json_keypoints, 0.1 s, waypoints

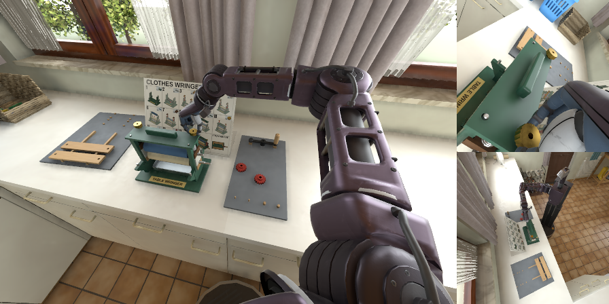R 561 -138 210, 0 -1 -100, 73 69 -1, 11, tips 11 22 104, 13 55 105, 5 36 60, -8 34 53, -18 33 48. Base. Head -28 46. Camera 122 -41 560, 61 -32 -72, -47 -88 0
{"arm": {"points": [561.1, -136.7, 329.6, 549.1, -148.8, 209.8, 571.9, -127.1, 209.5], "thumb": [11.0, 21.6, 104.1], "index": [12.8, 55.3, 105.0], "middle": [5.0, 36.1, 59.7], "ring": [-8.0, 33.8, 53.0], "little": [-17.9, 33.2, 48.2]}, "base": [0.0, 0.0, 0.000], "head": [-0.487, 0.803]}

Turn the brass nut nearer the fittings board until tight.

{"arm": {"points": [561.6, -137.1, 330.1, 550.5, -138.3, 210.2, 570.4, -136.6, 210.0], "thumb": [14.1, 40.0, 98.2], "index": [14.9, 38.6, 99.3], "middle": [5.0, 36.1, 56.7], "ring": [-8.0, 33.8, 50.9], "little": [-16.9, 33.2, 46.9]}, "base": [0.3, 0.3, 0.000], "head": [-0.484, 0.804]}
